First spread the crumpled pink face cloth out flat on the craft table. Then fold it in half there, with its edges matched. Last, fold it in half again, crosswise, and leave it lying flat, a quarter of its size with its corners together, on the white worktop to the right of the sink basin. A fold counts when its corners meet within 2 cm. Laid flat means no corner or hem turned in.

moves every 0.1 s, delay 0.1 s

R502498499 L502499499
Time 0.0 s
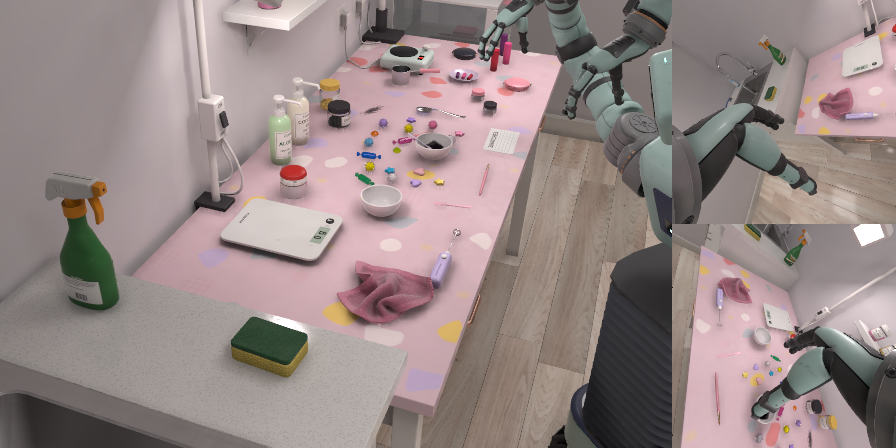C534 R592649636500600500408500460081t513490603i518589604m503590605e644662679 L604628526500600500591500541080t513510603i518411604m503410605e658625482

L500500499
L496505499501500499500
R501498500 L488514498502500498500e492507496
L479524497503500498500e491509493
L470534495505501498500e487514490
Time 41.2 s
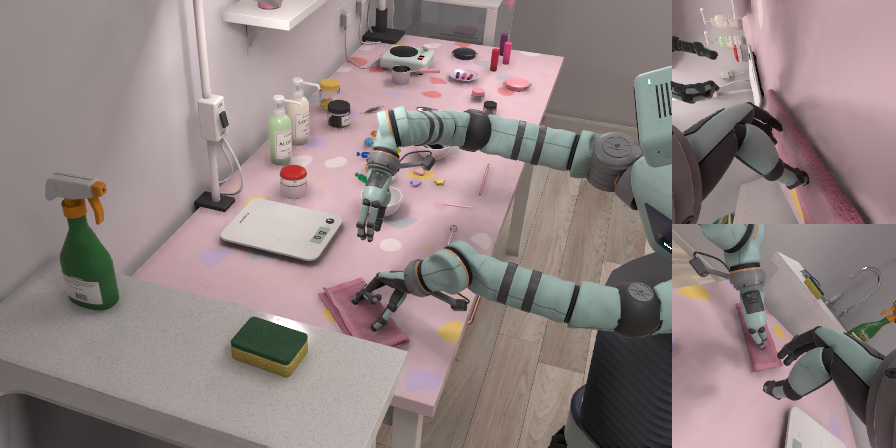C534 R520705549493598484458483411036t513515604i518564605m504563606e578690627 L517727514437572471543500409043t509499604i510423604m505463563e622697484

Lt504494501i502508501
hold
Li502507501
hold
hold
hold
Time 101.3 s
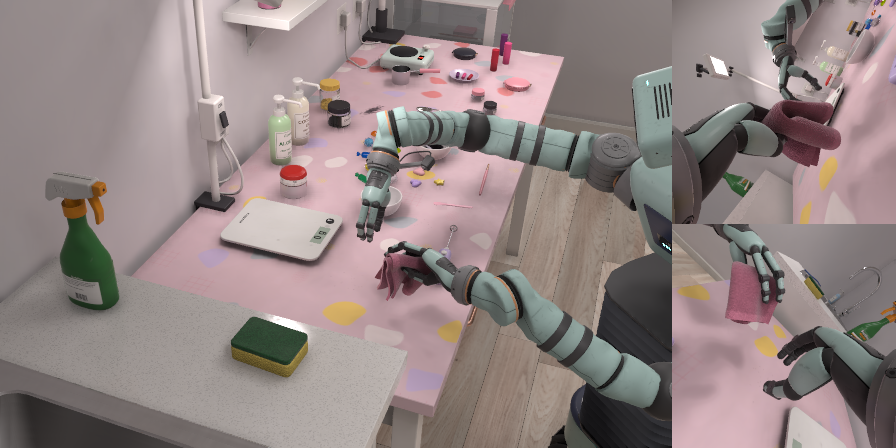C534 R520705549493598484458483411036t513515604i518564605m504563606e579690627 L534703510430566526541567438011t515443590i520428606m503411605e636719459

L512463466503491504500
L509467462504490506500t503493494
L504472458506488508500
L499478455508487510500
L495482453509487512500
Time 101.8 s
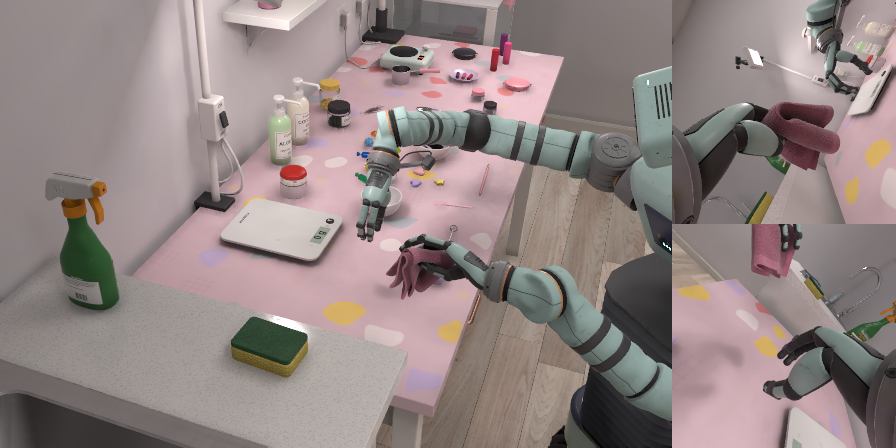C534 R520705549493598484458483411036t513515604i518564605m504563606e579690627 L537686488419556516544577453011t515443590i520428606m503411605e642717450

L493484452510486514500
L493485451510486514500
L490488453509486514500
L486491454509485514500
L482496458508484514500
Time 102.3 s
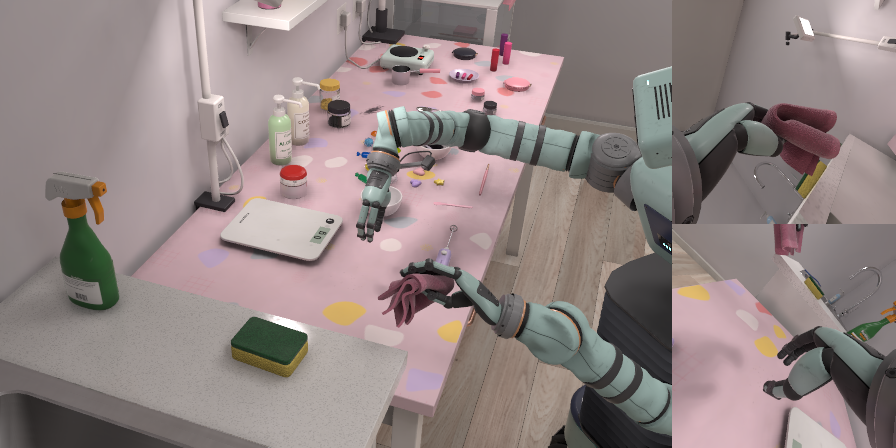C534 R520705549493598484458483411036t513515604i518564605m504563606e579690627 L531678461405532501531593478010t514442590i520428606m503411605e642723452

L480500462507485514500
L480501467506486512500t504494494
L483501472505488510500
L487501478503490509500t504494494
L491500482503492507500
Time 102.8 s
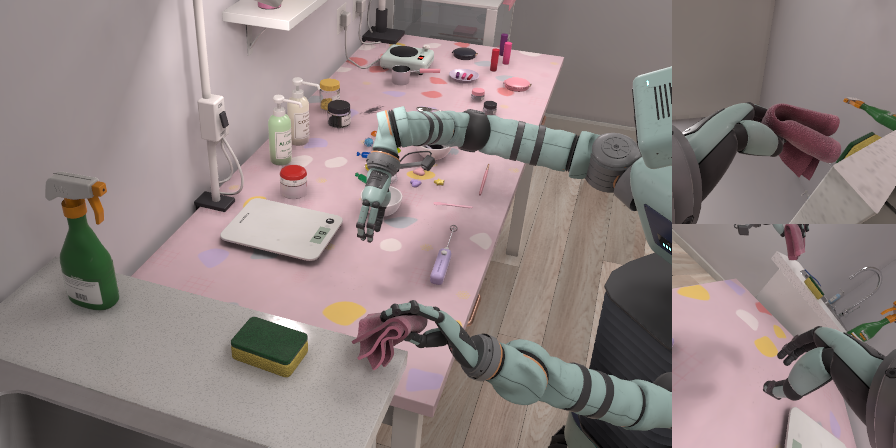C534 R520705549493598484458483411036t513515604i518564605m504563606e579690628 L520678441403511480512599495010t514442590i520429606m503411605e635715457

L496499490502495504500t503493494
hold
hold
hold
hold
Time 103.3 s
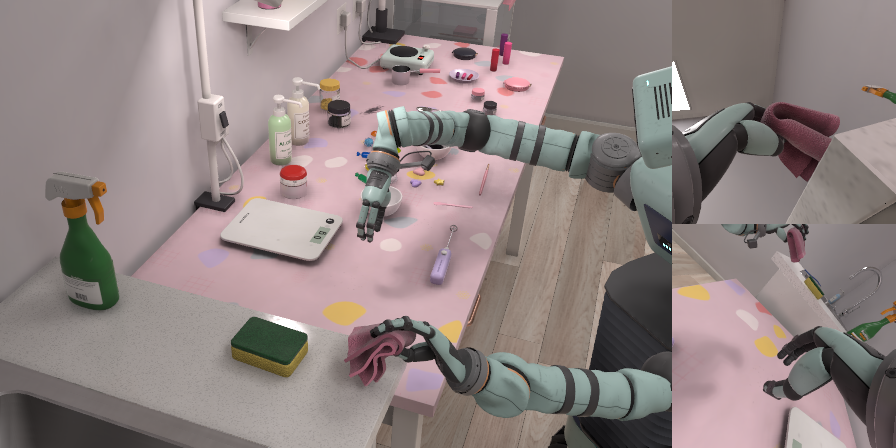C534 R520705549493598484458483411036t513515604i518564605m504563606e579690628 L518678436403506475507600497010t513442589i520429606m503411605e633712459

Lt503493494
L503498502
L504498503t502493494
L504498502
hold
Lt502493494
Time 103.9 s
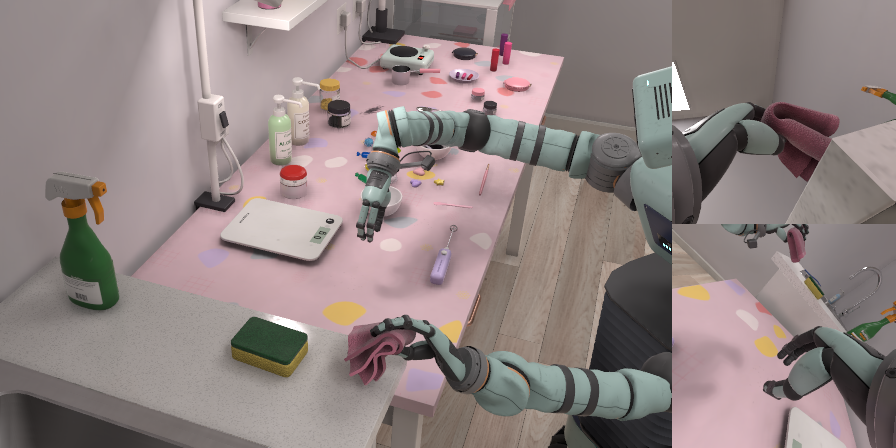C534 R520705549493598484458483411036t513515604i518564605m504563606e579690628 L518678437403506475507600497010t513442589i519428606m503411605e633712460

hold
L502499501
L499502499500499499500
L497504497t503494494
L500505497499499499500t504494494
L505506498
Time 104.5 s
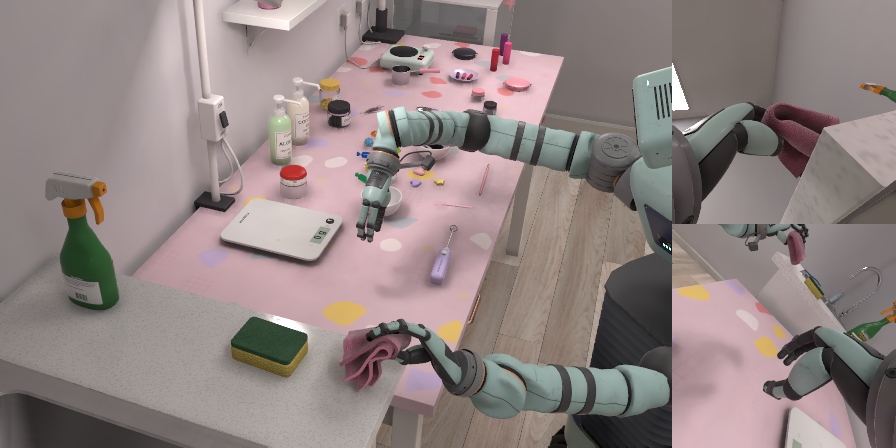C534 R520705549493598484458483411036t513515604i518564605m504563606e579690628 L516680436404507474508600497010t512442589i519428606m503411605e632709461

L509508500500499500500
L511507500501499501500
L511508500501500502500t505494495i498510500
L510509501501500503500t507494495
L509508501501500503500
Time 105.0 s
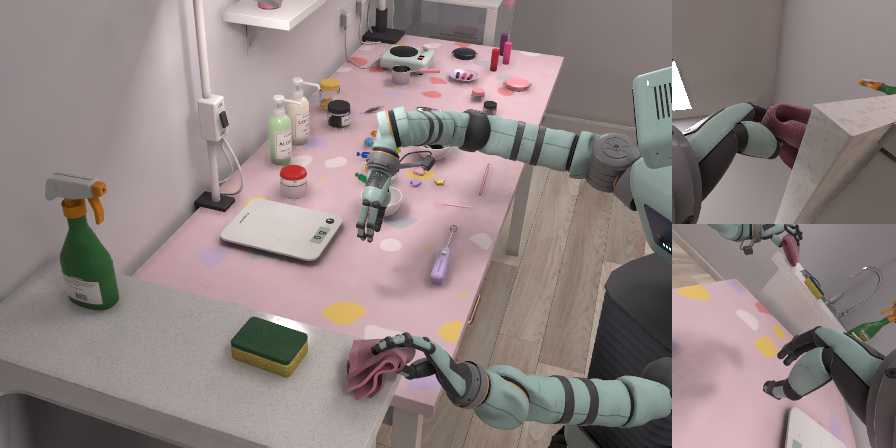C534 R520705549493598484458483411036t513515604i518564605m504563606e579690628 L519684435404506473507600497010t512443590i520429606m503411605e634715459

L508506501501500502500
L506503501t507494494
hold
hold
L500490503500501499500
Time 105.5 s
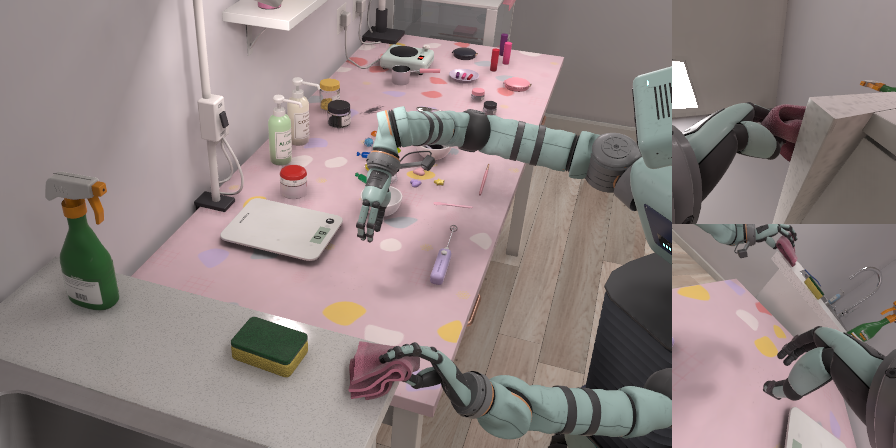C534 R520705549493598484458483411036t513515604i518564605m504563606e579690628 L521688435404504473504600498010t514443590i520429606m503411605e636720459

L497481504499502498500
L496479505499501497500
L495481506499500497500
L495483506499500497500
L497486505
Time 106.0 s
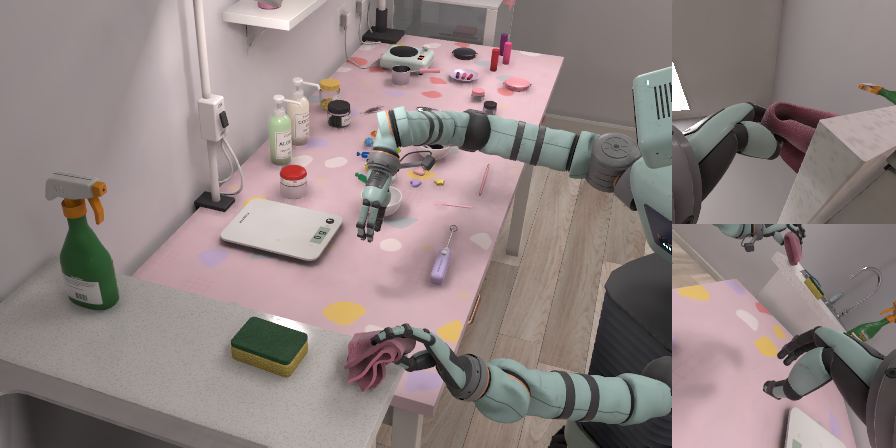C534 R520705549493598484458483411036t513515604i518564605m504563606e579690628 L517680437404507474509600496010t514443590i520429606m503411605e633711460

L501492504500500499500
hold
hold
L503498501
hold
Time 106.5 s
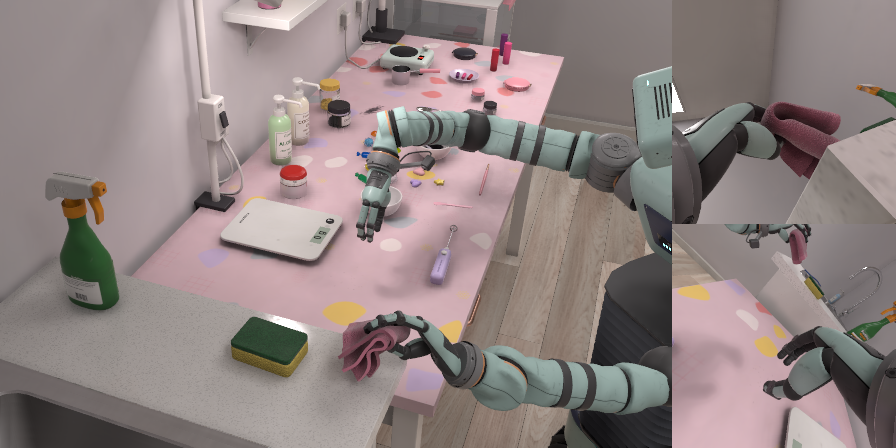C534 R520705549493598484458483411036t513515604i518564605m504563606e579690628 L516677438404509474510599496010t514443590i520429606m503411605e632710461

hold
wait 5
Lt504500501i497503499
Lt501510509i498509500
Li499506501
Lt500510507
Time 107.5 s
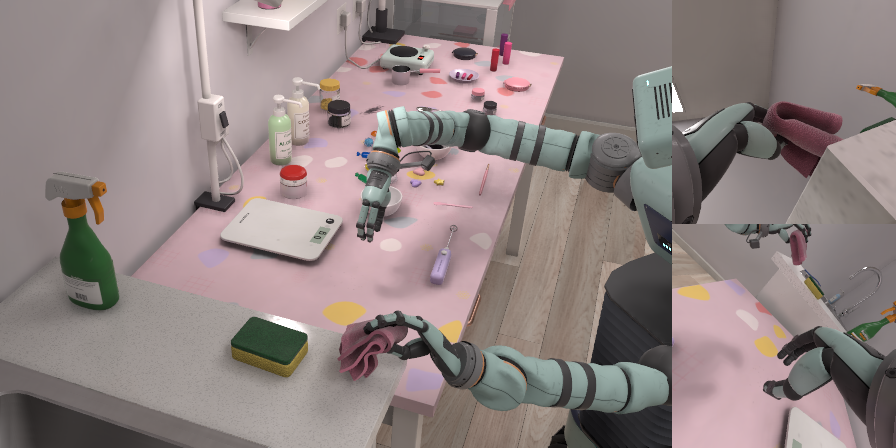C534 R520705549493598484458483411036t513515604i518564605m504563606e579690628 L516677438404509474510599496015t515448595i519431606m503411605e632710461

Li500507500
Li500508500
Li499508500
Li499508499
Li499509499
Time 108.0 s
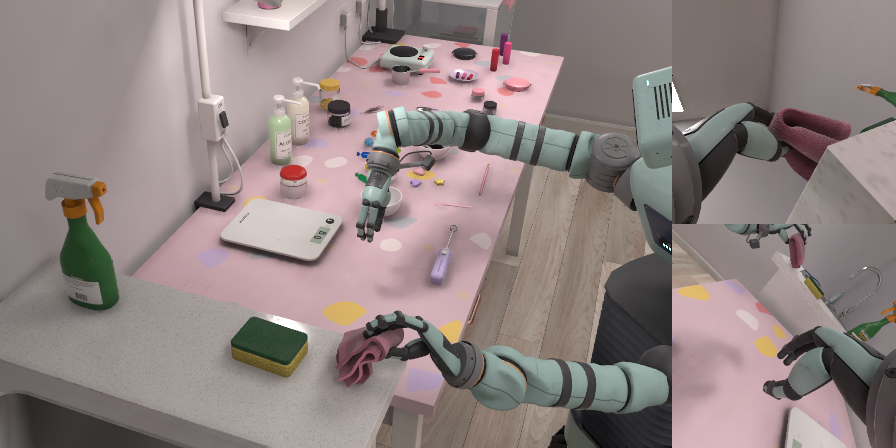C534 R520705549493598484458483411036t513515604i518564605m504563606e579690628 L516677438404509474510599496020t514457600i519439607m503411605e632710461

Li499509499
hold
Li499509499
R502495500500501501500t500501500m500499500 L505497502500501500500i499510498
R502481501498502504500i500499500 L508489504500502501500
R503465502496503507500 L512479507501504502500i499510498
R505454502494503509500 L517472511501506502500
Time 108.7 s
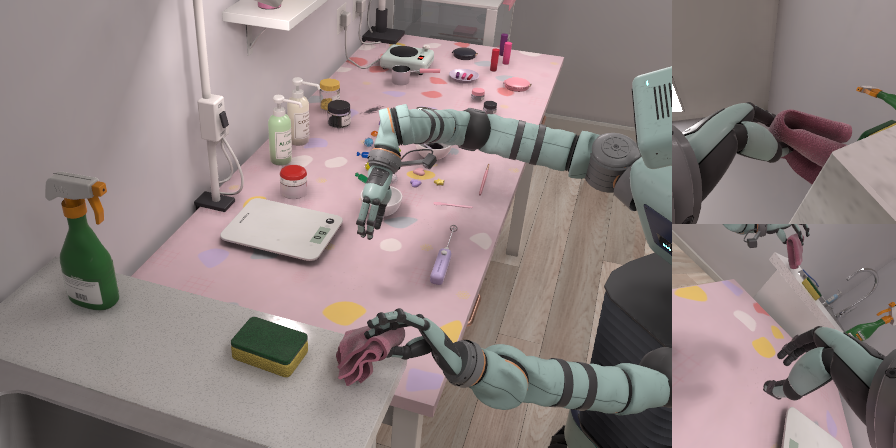C534 R520702549490598483457480412035t513516604i518563605m504563606e579689628 L517676438403509475510599496020t514459601i519441607m503411605e632710460

R506449501491502511500 L520469515501507502500
R507451500489498511500e502491503 L522469521502509503500
R508454499488494511500e502495503 L523470528503512504500i500510498
R509457498486490512500e500503501 L525471534503515504500
R509460496485488512500e498507498 L526472538503517504500i499510498
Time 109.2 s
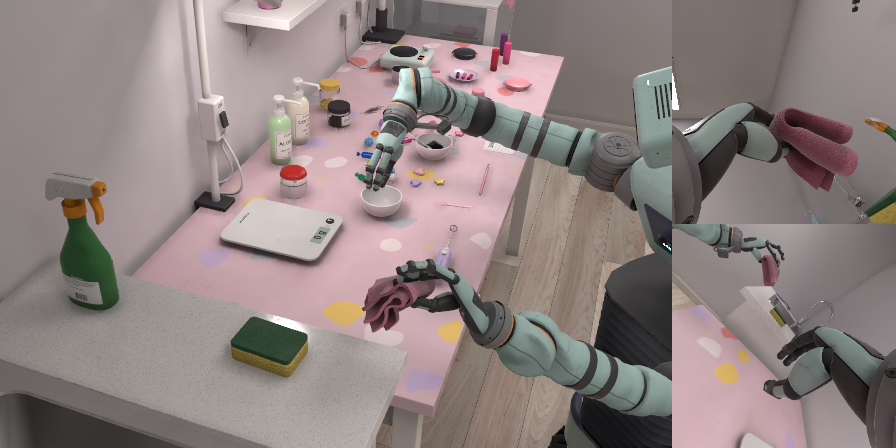C534 R523674548471588463467454417034t513516604i518563605m504562606e581684633 L528658450400504494504600499020t514459601i519442607m503411605e636716456

R510461494484487512500e496509494 L526472540503517505500
R511462492483486511500e494511489 L526472540503517505500
R512464486481487509500e491511483 L524472540504518504500
R513465479480488507500 L523472540505518504500
R513470473481489504500 L520475538504517504500
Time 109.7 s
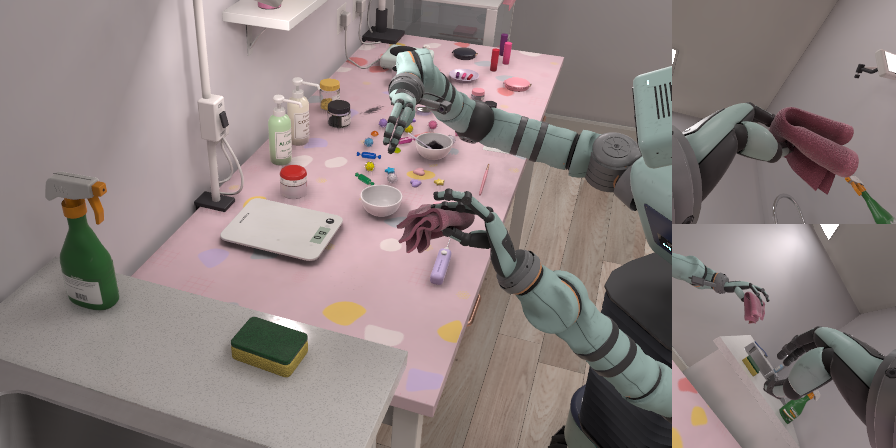C534 R528652542469564430498425433034t513516604i518563605m504562606e579688627 L540643473404496526497600505020t514459601i519442607m503411605e638713453

R513473471481490503500 L517477534504516504500
R513476472482491502500 L515479530504514503500e505470487
R512480475485492501500 L513482527503512502500e503472491
R510483480488493501500 L512485522503510502500e502478495
R508487484490495501500 L510487518502508502500e501484498
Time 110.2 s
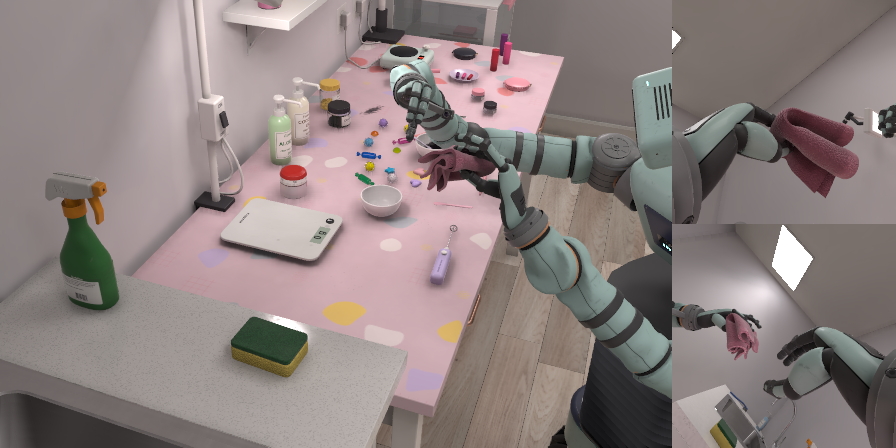C534 R534638527481537409510409461034t513516604i518563605m504562606e575694612 L547632490414488550494599514020t514459601i519442607m503411605e639701449

R505492490494498501500 L507492511501505501500
R503497497
hold
hold
hold
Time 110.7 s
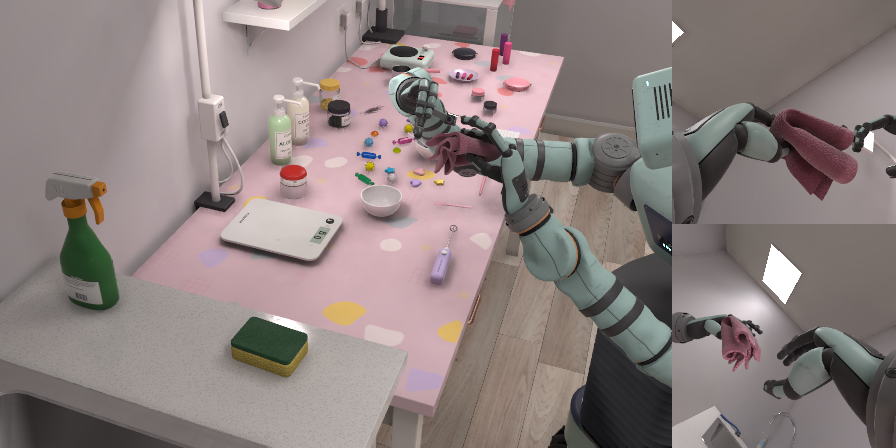C534 R536636524483530406512406468034t513516604i518563605m504562606e574695609 L549630494418486555494599516020t514459601i519442607m503411605e639698448

hold
hold
hold
R502498499500499500500 L502498502500501500500
R503496494500498499500 L500498501500507500500
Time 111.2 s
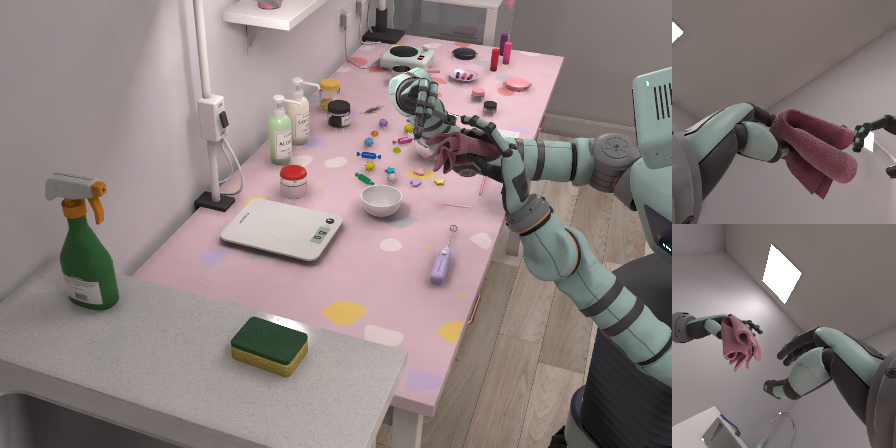C534 R536636524483530406512406468034t513516604i518563605m504562606e574695609 L549630494418486555494599516020t514459601i519442607m503411605e639698448

R504493488499498499500 L499498498501514500500
R506492486499497499500 L499498495501517500500
R505493486500497498500 L498498496500518500500
R504493486500498498500 L497499497499518500500
R505493486499498499500 L497499498500518500500
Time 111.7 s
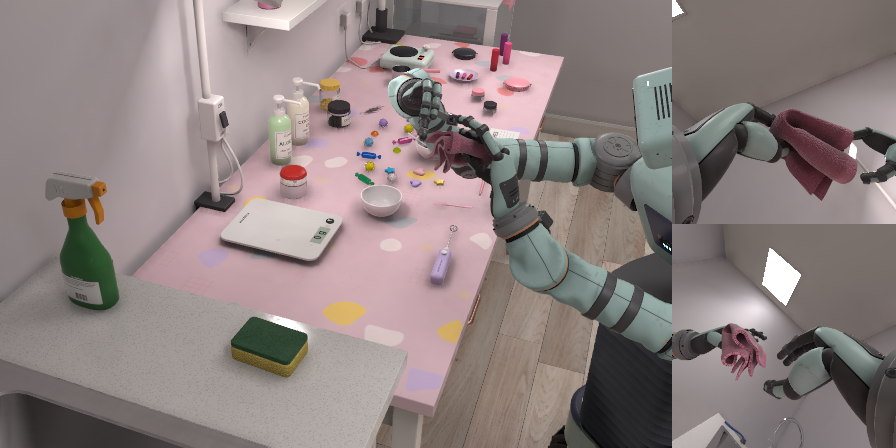C534 R538633517489530405511406469034t513516604i518563605m504562606e574692601 L547630493437485576498598517020t514459601i519442607m503411605e640680449

R505493487499497499500 L497498499500517500500
R504494489500497499500 L498498499500515500500
R504494491500498499500 L499499500501512500500
R504495493499499499500 L501499500501509500500
L503498501
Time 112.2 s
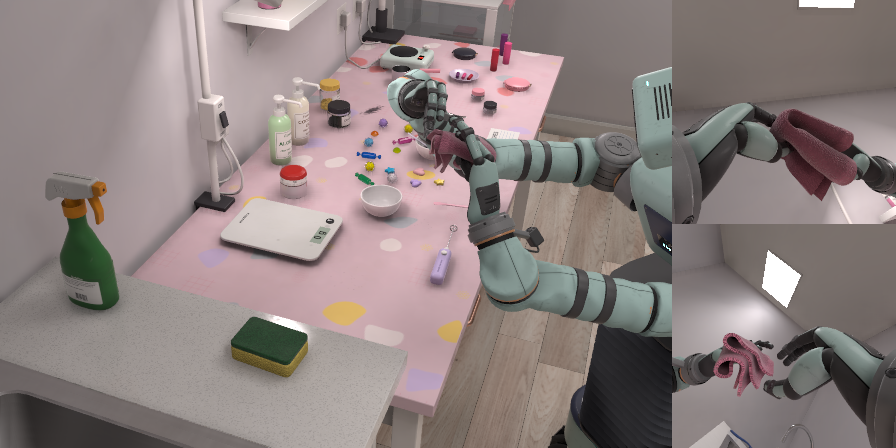C534 R539631510495529404511405470034t513516604i518563605m504562606e575689595 L546630492461486591503598517020t514459601i519442607m503411605e631676465

L504498501500501500500
R502498500
hold
hold
hold
hold
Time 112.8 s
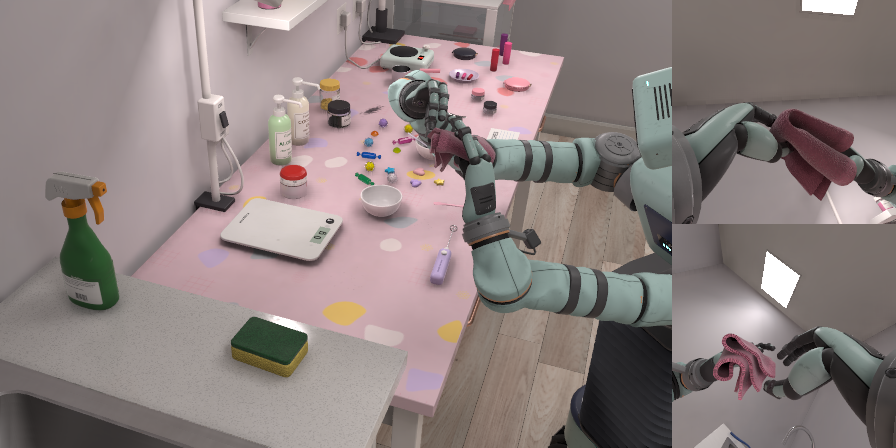C534 R539630510495529404510405471034t513516604i518563605m504562606e575689595 L545630492463486592504599517020t514459601i519442607m503411605e630676466

L505500500
hold
hold
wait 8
R503498494
R504498488
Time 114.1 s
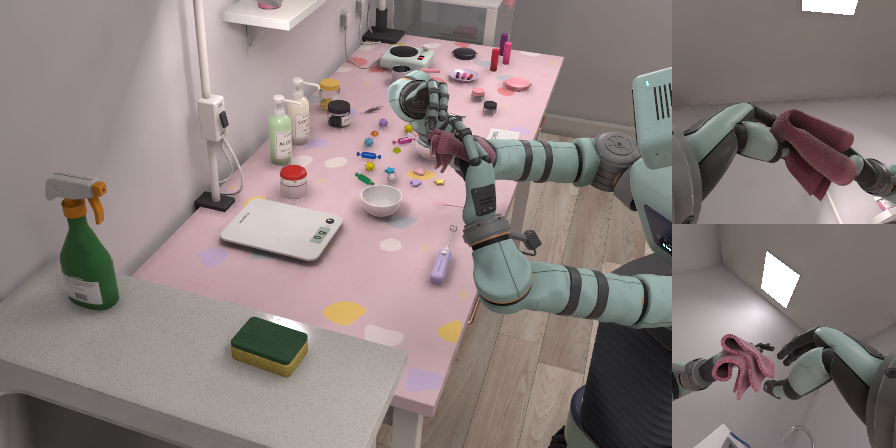C534 R539630510495529404510405471034t513516604i518563605m504562606e575689595 L546630492463486592504599517020t514459601i519442607m503411605e631676466

R505497485
R505497485
R505496487
R504496489
R503497494
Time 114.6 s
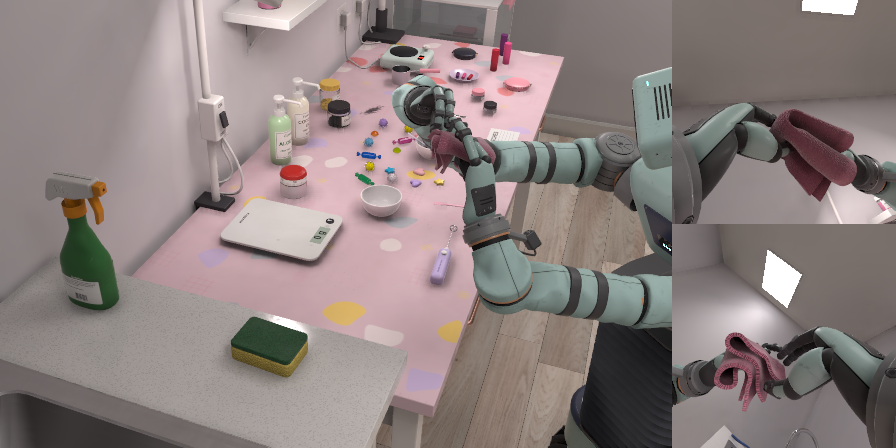C534 R541629502495529404510405471034t513516604i518563605m504562606e576687588 L546630492463486592504599517020t514459601i519442607m503411605e631676466

R503498498
hold
hold
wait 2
R501498504t500505500i500495500m500494500
R500498507
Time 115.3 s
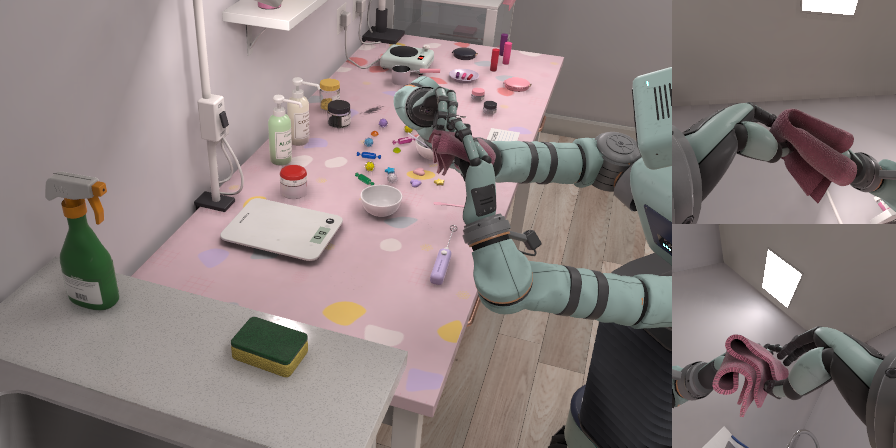C534 R541629501495529404510405471032t513517604i518562605m504561606e576687588 L546630492463486592504599517020t514459601i519442607m503411605e631676466

R500496507i500495500m500494500
R500495506t500504500i500495500
R501494504t500501500i500499500
R501494503t500507499i500496499m500497499
Rt501512497i499493498m500495498
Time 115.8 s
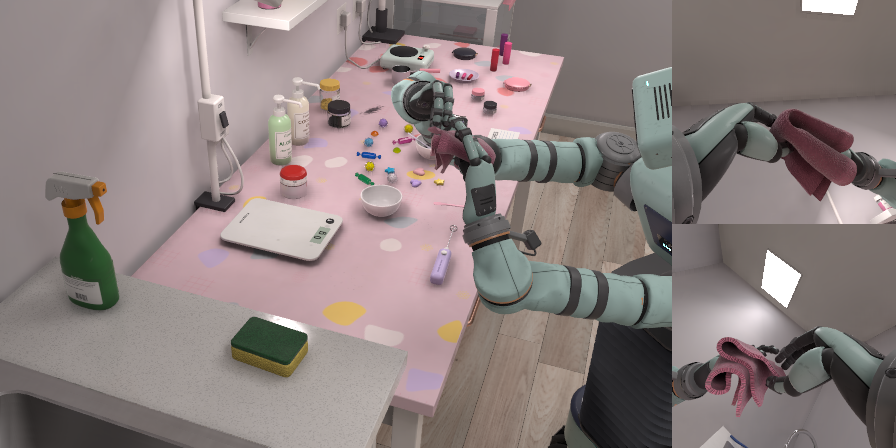C534 R540628503495529404510405471021t513522604i518556605m504555606e576686589 L546630492463486592504599517020t514459601i519442607m503411605e631676466

Rt501513497i499492498m500495498
Ri500494499m500496499
Rt500502500i500498500
Rt499499501
Rt499497501i500500501m500499501
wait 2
Rt500505499i500496499m500497500
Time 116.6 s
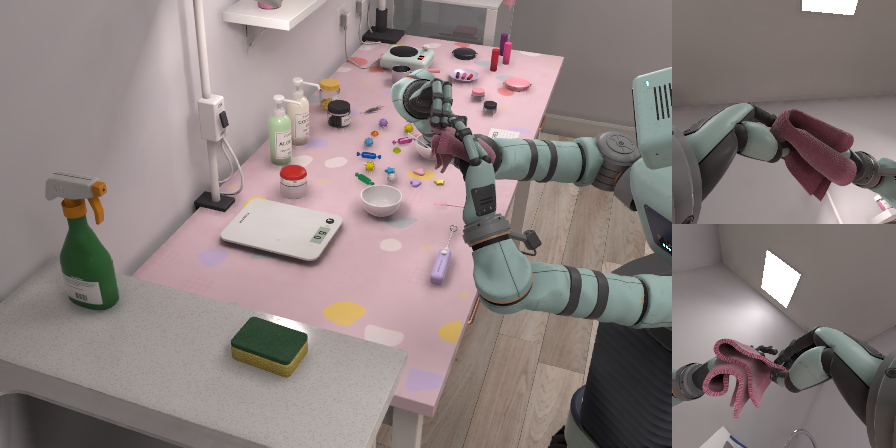C534 R540627504495529404510405471005t513531603i517549605m504548605e576686589 L546630492463486592504599517020t514459601i519442607m503411605e631676466

Rt501511496i500493497m500495498
Rt501512496i500492497m500495498
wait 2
Ri499492497m500496499
Rt501511496
hold
Ri499491497m500496498 Lt500506501i499503498m500511501
Lt498532503i499493497m500523500
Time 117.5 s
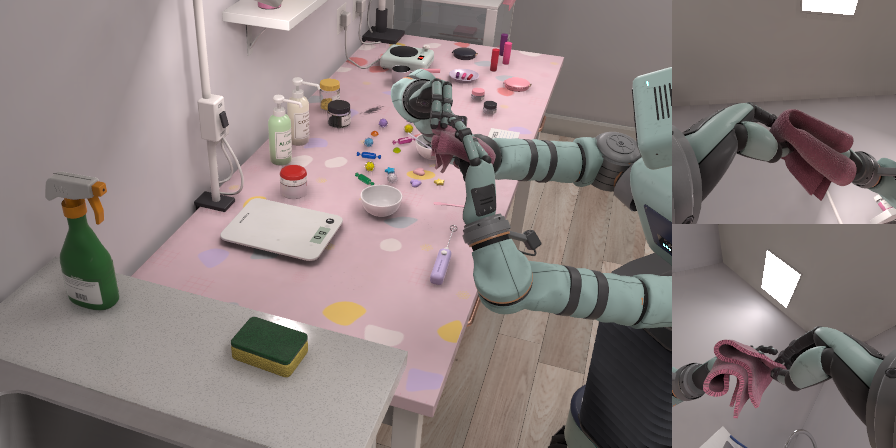C534 R540627504495529404510405471000t513534603i517548605m503546605e576686589 L546630492463486592504599517020t514461602i518442607m503413606e631676466

Lt498536502i499492497m500522500
Lt499531499i499492498m500514499
Rm501496498 Lt500506499i500498500
Lt500493500i500501501
Lt500490501
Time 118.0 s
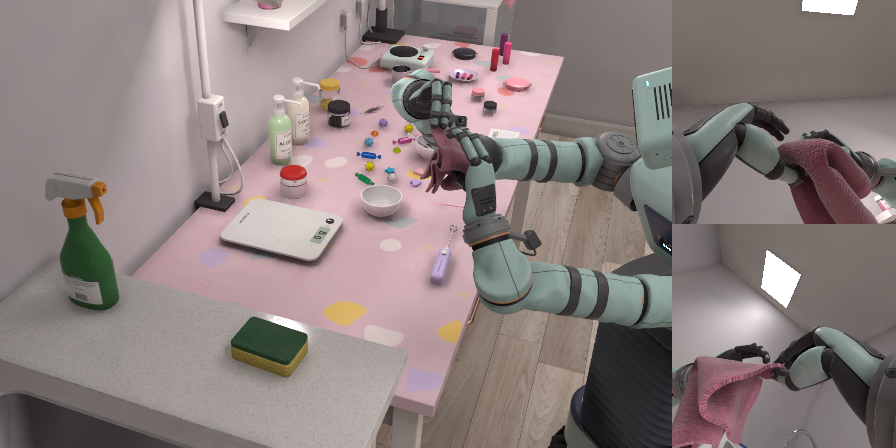C534 R540627504495529404510405471000t513534603i517547605m503545604e576686589 L546630492463486592504599517046t513494603i517435604m504436605e631676466

hold
hold
hold
R501497503 L508501495500493500500
R500496506 L514503490500485500500i500501500m500501500
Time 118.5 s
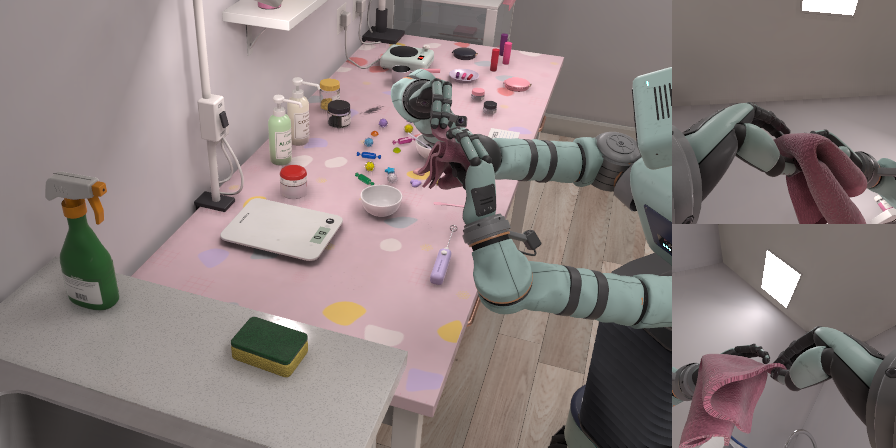C534 R540627504495528404510405471000t513534603i517547605m504545604e576686589 L546631491459486590503599517037t512486604i517436605m504436605e633677460

R499496508501501500500 L520506485500479500500t501493499i500505499m500503499
R497497512503503500500e499495511 L524510483499473500500t501487498i500509499m500505499e538522451
R496501514506507500500 L523515486495470499500t500501500i500498500m500499500
R495505515509511500500 L518519493492471497500
R495507513510512500500 L514521498491475496500
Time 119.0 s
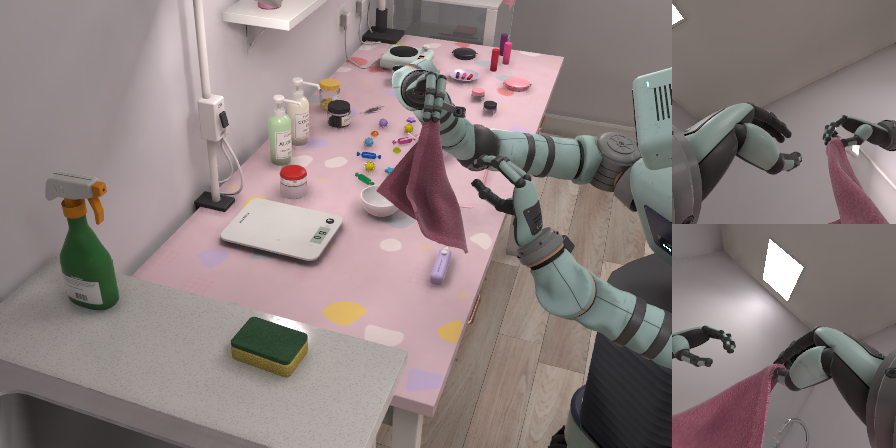C534 R537628510487535407508407464000t513533603i517547605m504545604e576684595 L554637483423490563497599513028t513480604i517440605m504438605e650686438

R495507511510511500500 L511518501490483495500e504542498
R496507509509509498500 L509512503490490494500e512500492
R498505509508508498500 L509509505491493492500
R497507510510510497500t501512495 L508511504489493489500
R494512512514513495500 L504516504484495482500
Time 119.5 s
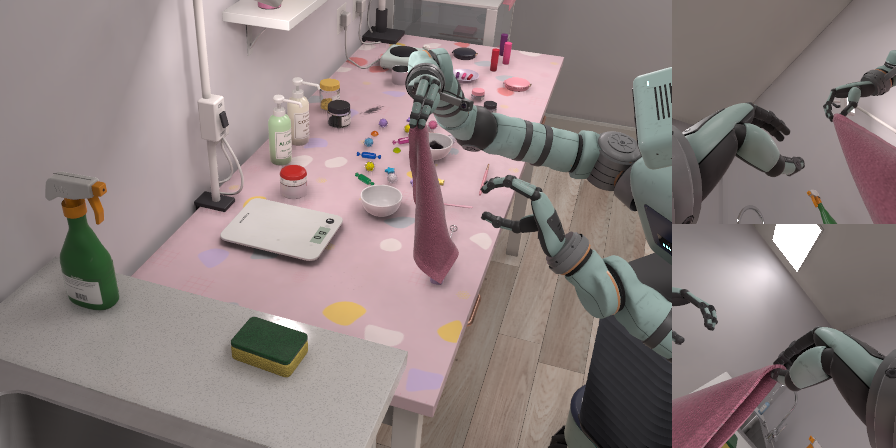C534 R534633515471551419497415447000t513533603i517547605m504545604e576679607 L558647483410510541509599495036t513485604i517436605m503436605e659692431

R491516514516516492500 L503521506481497475500
R490517515516517491500 L503522506483497472500
R490518514516518489500 L502520505486497470500
R491519512513518487500 L501516505492497468500
R492518510510518486500i500492497 L500512504498497468500
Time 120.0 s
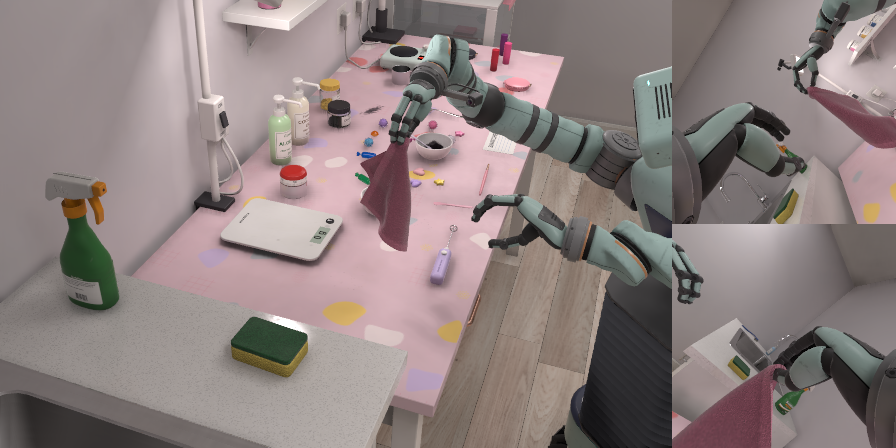C534 R527645524462579452460439432000t513533603i517546604m504545604e580667614 L560662486430566526559575470036t513485604i517436605m503436605e673648442

R492517509509517487500 L498510504500497471500e488471532
R493514506508515489500 L498510504500497474500e482488523
R495512504506512490500 L498509504500497479500e481496516
R497508504505509493500 L499506503500498484500e483501510
R500502503503505497500 L501502503500499492500e489502505
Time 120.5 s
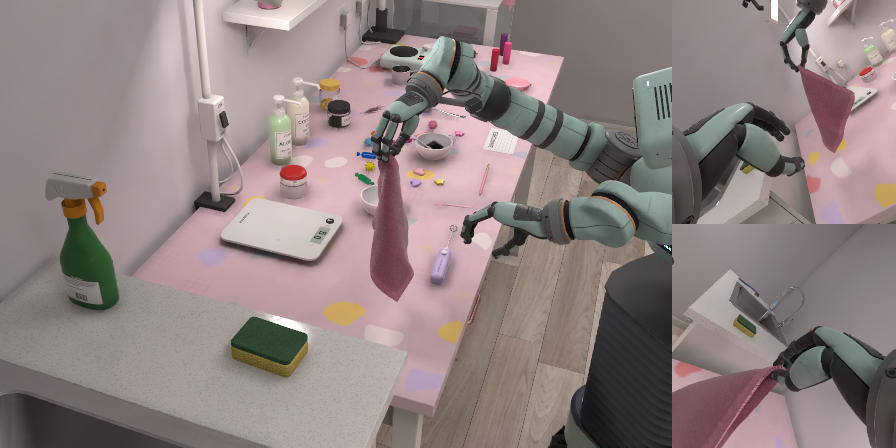C534 R523654528470591472433459439000t512532603i517546604m504545604e582663610 L559669487464590525587542474036t513485604i517436605m503436605e667640453

hold
hold
hold
hold
hold
